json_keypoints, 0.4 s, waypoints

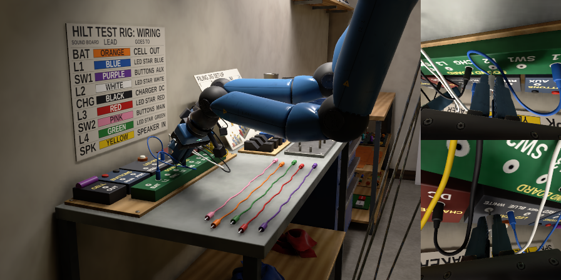R 703 -78 923, 55 39 -74, -58 82 0, 11. L 616 54 928, 61 -28 -74, 42 91 0, 11. Base. Camera 43 1092 1236, 41 -89 -22, -91 -42 -1
{"right": {"points": [637.3, -124.9, 1012.0, 712.3, -91.0, 923.3, 694.4, -65.6, 923.3]}, "left": {"points": [542.8, 87.4, 1017.1, 622.4, 67.7, 928.1, 609.3, 39.6, 928.0]}, "base": [0.0, 0.0, 0.000]}

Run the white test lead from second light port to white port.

{"right": {"points": [637.4, -125.4, 1009.1, 709.3, -87.1, 920.4, 697.7, -70.7, 920.4]}, "left": {"points": [542.4, 87.4, 1009.7, 619.7, 62.7, 920.8, 611.3, 44.6, 920.7]}, "base": [0.1, 0.0, 0.000]}
